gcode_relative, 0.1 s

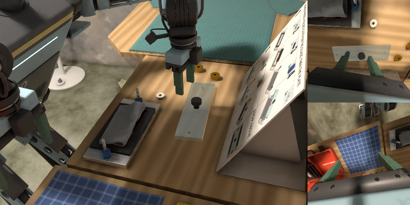R 359 -261 192, 0 0 -100, 0 100 0, 110. L 496 178 97, 0 0 -100, 10 100 0, 54. Camera 799 -549 635, -39 70 -60, 90 42 -9

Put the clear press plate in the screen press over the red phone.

T2 G91 G1 X5.9 Y4.0 Z-5.2 A0.0 B0.0 C3.6 S53.8
